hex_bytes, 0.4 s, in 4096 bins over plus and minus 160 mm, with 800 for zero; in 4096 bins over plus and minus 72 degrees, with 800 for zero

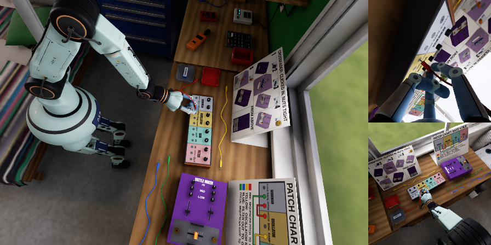R 98 782 440, 87 48 -10, 48 -87 -5, 19, tips 0 28 102, 11 6 147, -10 6 147. Base. Camera 1759, 6 90 42, 100 -6 0

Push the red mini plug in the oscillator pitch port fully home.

800800800800800800FE280080080076B7C37B48897C27C0800800800
